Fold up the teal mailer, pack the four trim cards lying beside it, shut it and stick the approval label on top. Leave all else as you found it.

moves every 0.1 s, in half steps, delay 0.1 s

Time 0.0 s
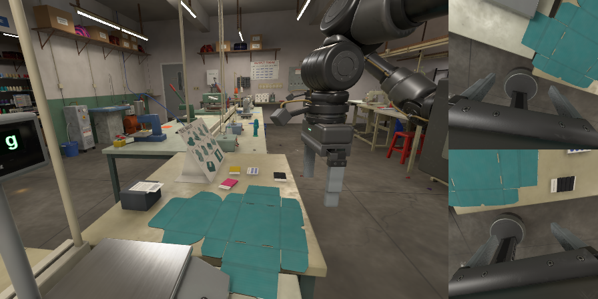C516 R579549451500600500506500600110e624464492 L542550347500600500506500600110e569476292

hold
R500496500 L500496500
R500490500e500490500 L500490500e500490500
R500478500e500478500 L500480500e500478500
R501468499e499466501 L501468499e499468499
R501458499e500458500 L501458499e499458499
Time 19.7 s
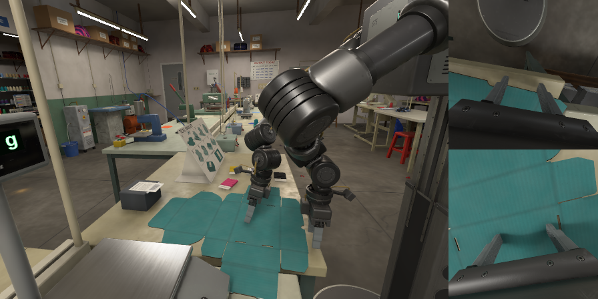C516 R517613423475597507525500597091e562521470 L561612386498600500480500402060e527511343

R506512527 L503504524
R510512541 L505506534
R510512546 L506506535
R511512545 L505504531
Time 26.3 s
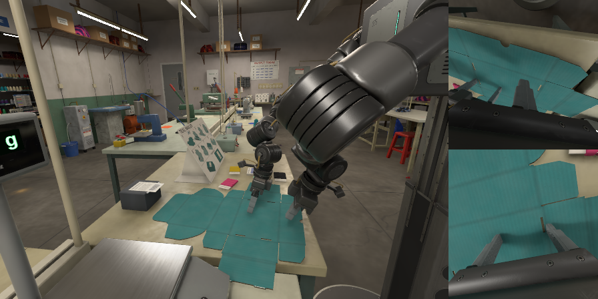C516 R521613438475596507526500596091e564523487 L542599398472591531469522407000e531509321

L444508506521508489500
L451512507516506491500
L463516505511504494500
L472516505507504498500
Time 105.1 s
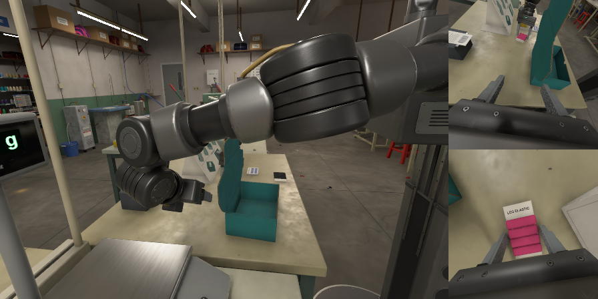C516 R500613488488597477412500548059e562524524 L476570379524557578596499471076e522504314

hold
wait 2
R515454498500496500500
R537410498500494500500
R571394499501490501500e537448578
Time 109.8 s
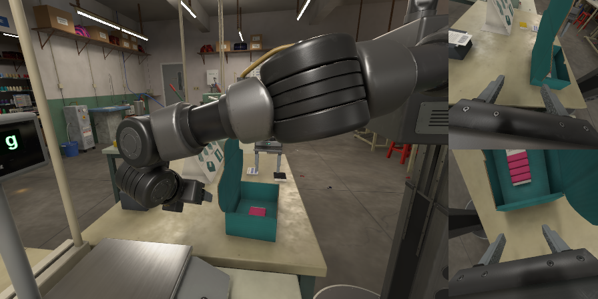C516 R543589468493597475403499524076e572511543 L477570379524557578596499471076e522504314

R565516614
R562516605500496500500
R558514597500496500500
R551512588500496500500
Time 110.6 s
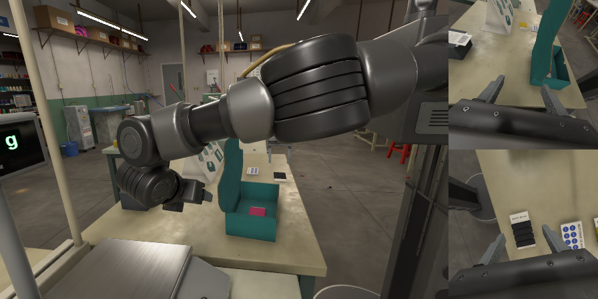C516 R564594504495597475402500520076e607508566 L477570379524557578596499471076e522504314

R510502519
hold
hold
R500500500
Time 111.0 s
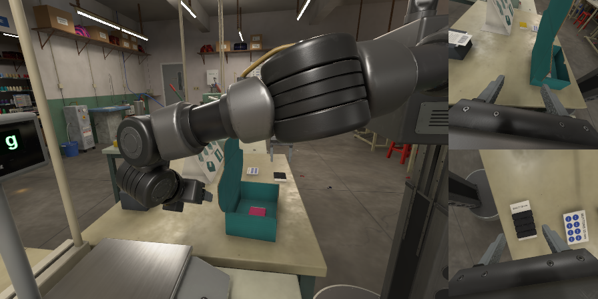C516 R566595508495597475402500520076e609508566 L477570379524557578596499471076e522504314

R500504500
R500528497
R498556493
R498574490e487536488
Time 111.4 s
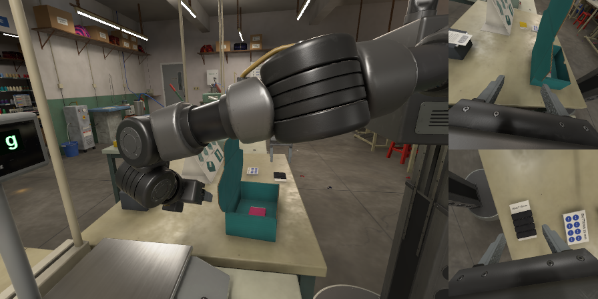C516 R566598507495597475402500520076e608511566 L477570379524557578596500471076e522504314

R498572490e485534487
R498560490
R499544492
R498522493
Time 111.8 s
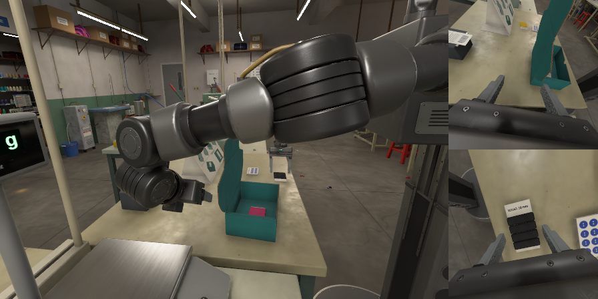C516 R565611506495597475402500520076e606517563 L476570379524557578596499471076e522504314

hold
hold
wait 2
R500500500500500500472
hold
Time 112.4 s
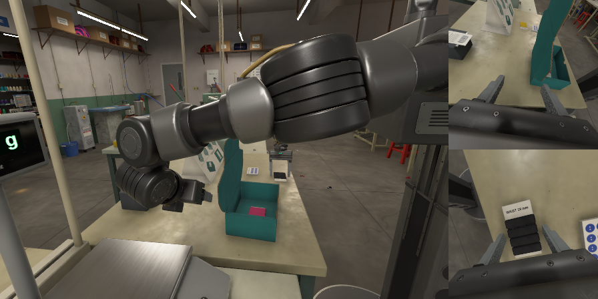C516 R565613505495597475402500520076e605518563 L477570379524557578596499471076e522504314

hold
hold
hold
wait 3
R493458486
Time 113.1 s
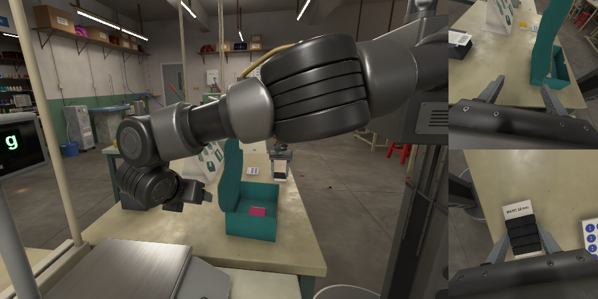C516 R565613505495597475402500520059e605518563 L477570379524557578596499471076e522504314

R481420467500502500500
R461410436500504500500
R446432410500504500500
R434448388500504500500e380492436
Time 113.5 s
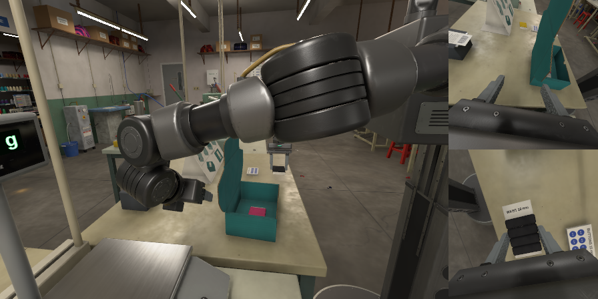C516 R561600497494597475402500521059e601514562 L477570379524558578596500471076e522504314

R428458383500506500500e373488423
R428462380500506500500
R427462377500506500500
R429464373500506500500
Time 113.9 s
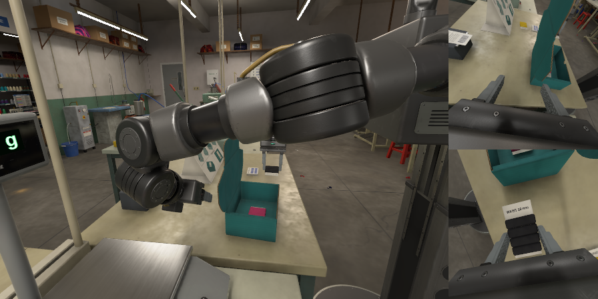C516 R545591471493597475403500525059e572511543 L476570379524557578596499471076e522504314

R434472372
R441482370
R450490370
R455496372e439498379
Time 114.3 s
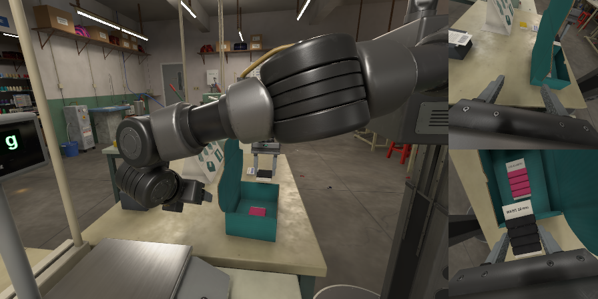C516 R535587449493597476404500527059e558511526 L476570379524557578596499471076e522504314

R459500378e449496380
R462516392e464504393
R466536409
R476558439
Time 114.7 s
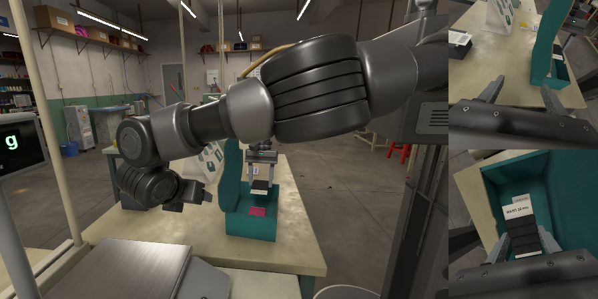C516 R526590424493597476404500527059e547512498 L477570379524557578596499471076e522504314

R485574468
R493576493
R497568503
R499552504
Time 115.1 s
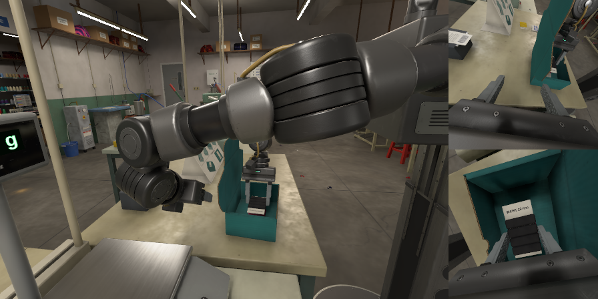C516 R524604420493597476404500527059e548521492 L477570379524557578596499471076e522504314

R499536501
R500522500
R500514500
hold
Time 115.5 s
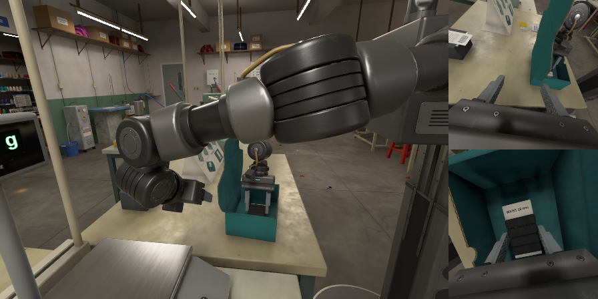C516 R524609420493597475404500527059e549524491 L477570379524557578596499471076e522504314

hold
hold
R500502503500502500517
hold
hold
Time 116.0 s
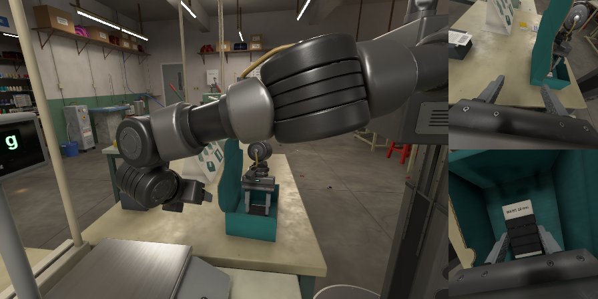C516 R524609420493597476404500528060e550524491 L477570379524557578596499471076e522504314

R500500500
R501492499
R503452500
R506410505
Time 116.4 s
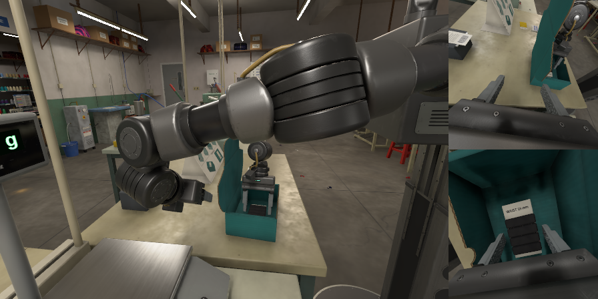C516 R524607420493597476404500528076e549523492 L476570379524557578596499471076e522504314

R514392529e489432546
R528404562e500436575
R537436600e519456608
R544468625e539480625
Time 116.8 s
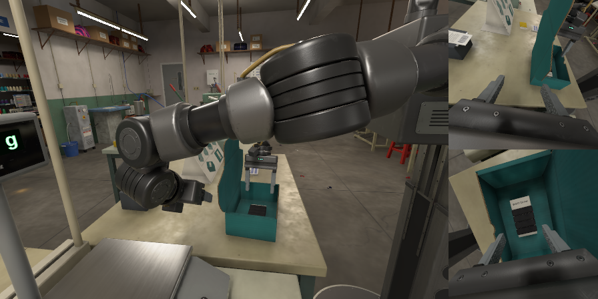C516 R527590427492597475404499528076e548513499 L477570379524557578596499471076e522504314

R545490639499498499500e555492631
R541496641e566492631
R530502644500496497500
R519508642501496499500
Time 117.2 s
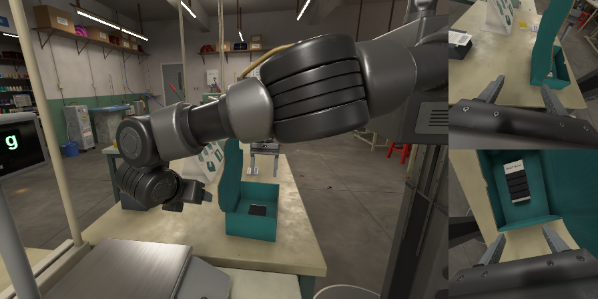C516 R535588457493596475404500527076e561510530 L477570379524557578596499471076e522504314

R507512643501496499500
R501514640500496500500
R497514636500496500500
R497514631500496500500e569484561
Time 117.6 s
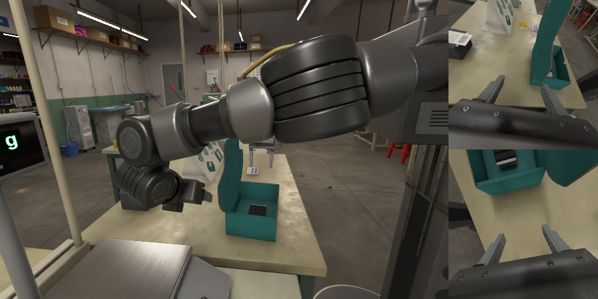C516 R536590481494597475403500524076e573509544 L477570379524557578596499471076e522504314

R496512625500496500500
R496512616
R498512608500498500500
R498510599501498499500
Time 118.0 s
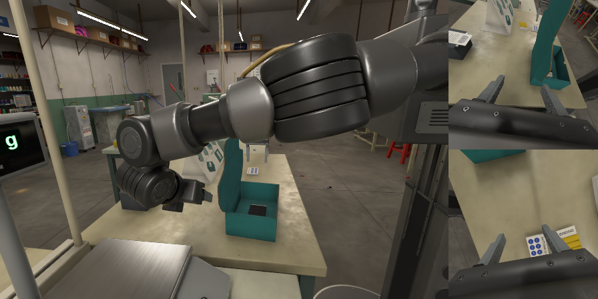C516 R535593507494596474402500522076e587507556 L477570379524557578596499471076e522504314

R497508591
R499508579501498501500
R500508567
R500506554
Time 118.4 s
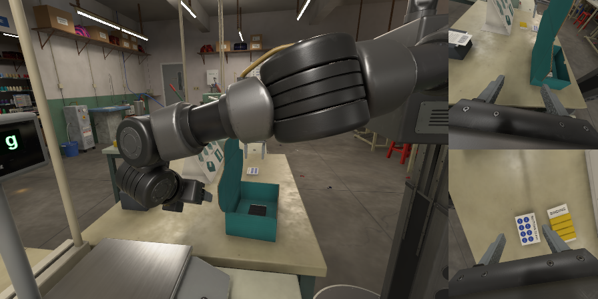C516 R535594523495597474402500520076e592506560 L477570379524557578596499471076e522504314

R499502531
R499500513
hold
hold
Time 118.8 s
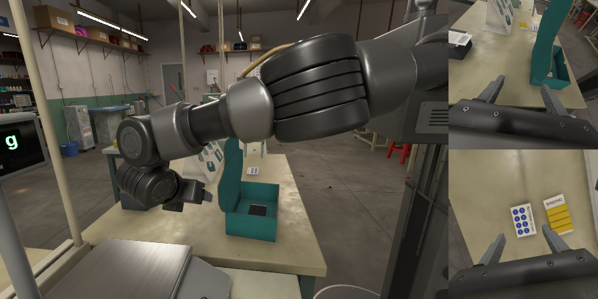C516 R534595527494597475402500520076e593505560 L477570379524557578596499471076e522504314

hold
hold
R498528493
R496556486
R496576480e479536481
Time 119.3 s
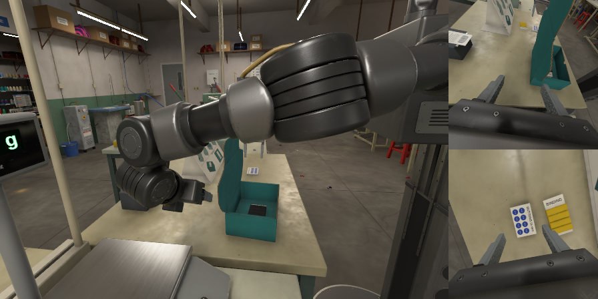C516 R534598526495597475402500520076e592508559 L477570379524557578596500471076e522504314

R495572482
R496560486
R499544489
R501524493
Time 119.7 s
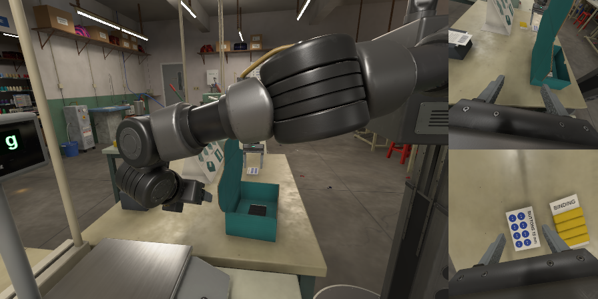C516 R533610523495597475402500520076e589513556 L476570379524557578596499471076e522504314

R500508497500500500500
hold
hold
hold
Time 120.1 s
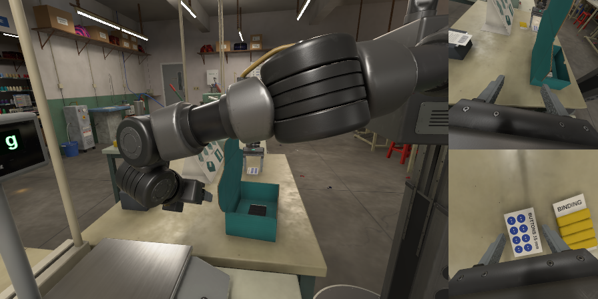C516 R533613523495597475402500520076e588515555 L477570379524557578596499471076e522504314

hold
R500500500500500500472
hold
hold
hold
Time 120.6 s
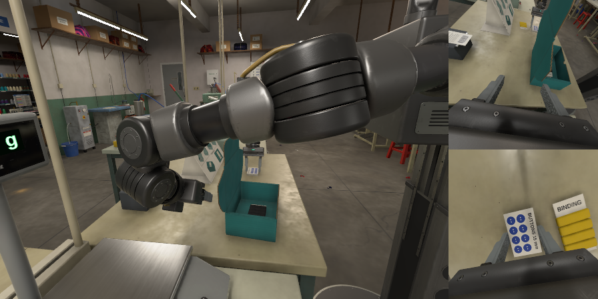C516 R533613523495597475402500520057e588515555 L477570379524557578596499471076e522504314

hold
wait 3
R503458481
R503418457
R504410418500502500500
